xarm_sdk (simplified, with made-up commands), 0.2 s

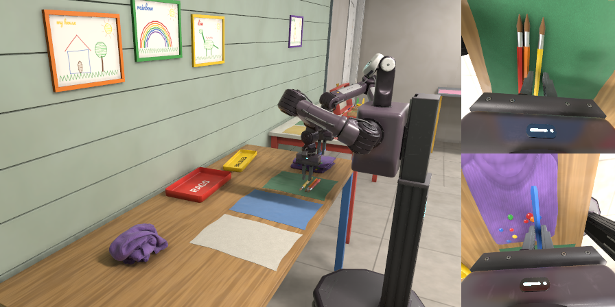R 367 -249 881, 0 0 -100, -100 -2 0, 12. L 355 -8 817, 0 0 -100, 100 2 0, 19. Base. Camera -196 1641 1486, 49 -82 -31, -86 -51 0
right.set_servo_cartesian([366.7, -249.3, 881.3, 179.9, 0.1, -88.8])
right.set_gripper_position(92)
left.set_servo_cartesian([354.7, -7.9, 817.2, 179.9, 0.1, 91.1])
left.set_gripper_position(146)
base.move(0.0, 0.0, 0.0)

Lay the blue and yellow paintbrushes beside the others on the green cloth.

right.set_servo_cartesian([369.5, -228.6, 878.5, 180.0, 0.1, -88.9])
right.set_gripper_position(66)
left.set_servo_cartesian([349.8, 14.3, 845.6, 179.9, 0.1, 91.1])
base.move(0.0, 0.1, 0.0)
